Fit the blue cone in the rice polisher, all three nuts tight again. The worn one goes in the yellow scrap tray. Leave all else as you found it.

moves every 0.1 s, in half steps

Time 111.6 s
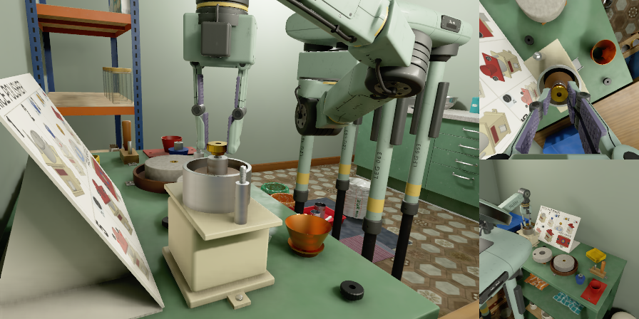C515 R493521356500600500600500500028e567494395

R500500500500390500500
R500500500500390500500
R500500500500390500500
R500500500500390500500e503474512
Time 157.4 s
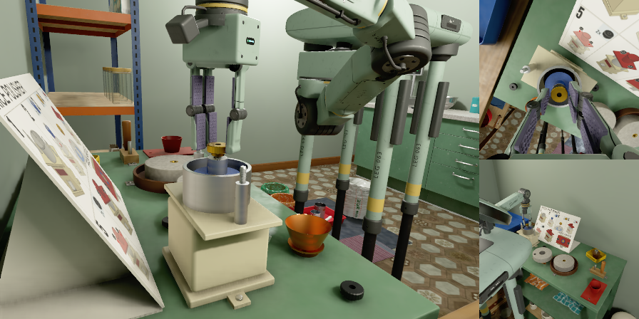C515 R493522356500600500410500544034e568484400

R500500500500388500500
R499500502500388500500e500500500
R500498500500388500500e500500500
R500500500500386500500e500500500
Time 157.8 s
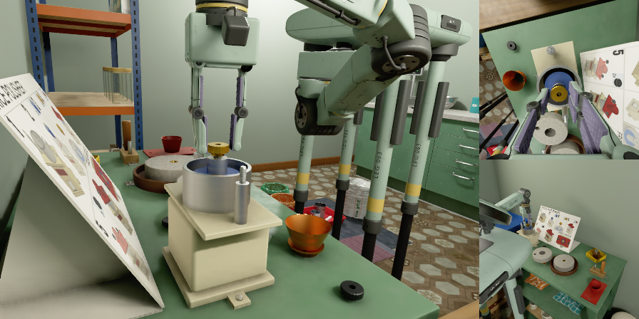C515 R493522356500600500407500464034e568484400

R500500500500388500500e499504497
R500500500500388500500
R500502500500390500500
R500500500500386500500e500490504
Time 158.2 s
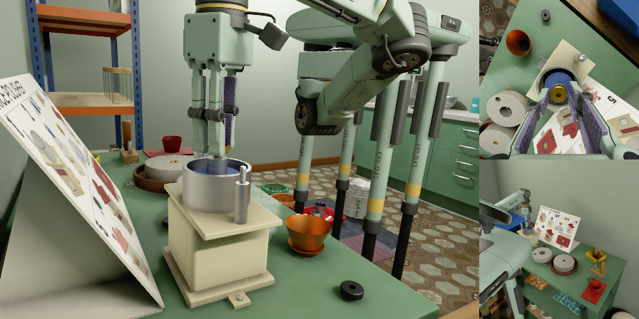C515 R493522356500600500462500408034e568483401

R500500500500396500487e501504498
R500500500500438500500
R500500500500488500500
R500498500500546500500
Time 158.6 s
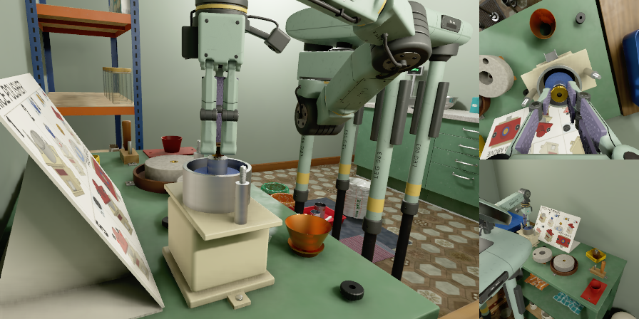C515 R493522356500600500507500400029e568483401

R501498498500590500500
R501498498500610500500
R500498500500612500490
R500498500500614500500
